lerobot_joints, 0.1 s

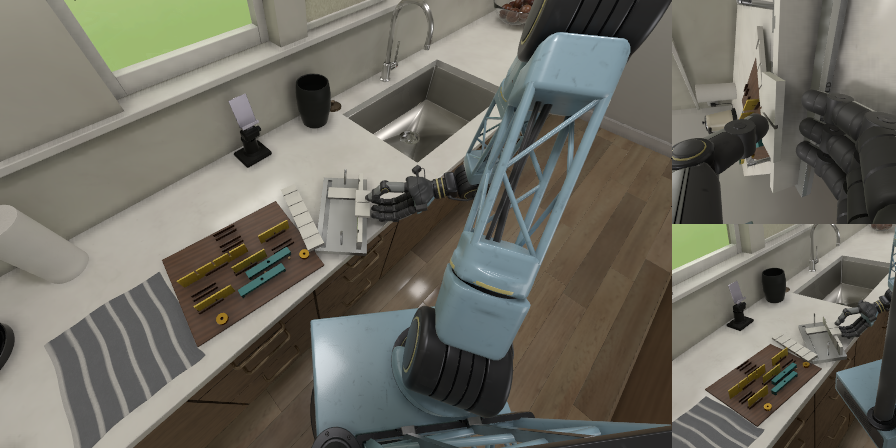R joints 25 39 -4 128 68 73 12, 536 12 988, 16 90 -42, -7 -41 -91, 31, tips 0 -28 176, 30 25 178, 0 26 178, -30 25 178. Torso joints 538. Camera 11 195 1677, 55 -6 -83, -11 -99 0
{"j1.pos": 24.6, "j2.pos": 38.6, "j3.pos": -4.5, "j4.pos": 128.3, "j5.pos": 67.6, "j6.pos": 72.6, "j7.pos": 12.0, "grip.pos": 20, "thumb_x.pos": 0.0, "thumb_y.pos": -27.9, "thumb_z.pos": 175.7, "index_x.pos": 30.3, "index_y.pos": 25.2, "index_z.pos": 178.0, "middle_x.pos": 0.0, "middle_y.pos": 26.0, "middle_z.pos": 177.8, "ring_x.pos": -30.3, "ring_y.pos": 25.2, "ring_z.pos": 178.0, "t1.pos": 537.9}

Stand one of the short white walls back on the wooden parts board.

{"j1.pos": 24.4, "j2.pos": 38.3, "j3.pos": -4.1, "j4.pos": 128.9, "j5.pos": 68.6, "j6.pos": 72.1, "j7.pos": 11.9, "grip.pos": 20, "thumb_x.pos": 0.0, "thumb_y.pos": -28.5, "thumb_z.pos": 176.0, "index_x.pos": 30.3, "index_y.pos": 26.0, "index_z.pos": 177.8, "middle_x.pos": 0.0, "middle_y.pos": 26.4, "middle_z.pos": 177.8, "ring_x.pos": -30.3, "ring_y.pos": 25.1, "ring_z.pos": 178.0, "t1.pos": 537.9}
